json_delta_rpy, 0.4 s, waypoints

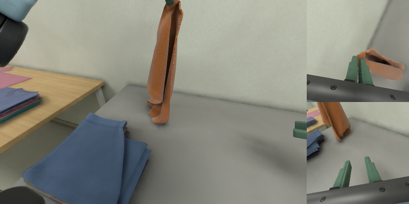R 549 -256 169, 44 78 -44, 87 -49 -1, 32. L 629 130 446, 74 -22 -64, -67 -21 -71, 5. Base. Head 20 36. Camera 234 30 395, 76 28 -58, 34 -94 0

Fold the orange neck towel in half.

{"right": {"position": {"x": -6.9, "y": -12.9, "z": -1.4}, "rotation": {"roll": 4.8, "pitch": -2.8, "yaw": 5.4}}, "left": {"position": {"x": -15.3, "y": -56.1, "z": 58.0}, "rotation": {"roll": -1.3, "pitch": -8.0, "yaw": -1.8}, "grip": 0.06}, "base": {"forward": 0.1, "left": 0.2, "turn_left": 0.0}, "head": {"pan": -0.2, "tilt": 0.1}}
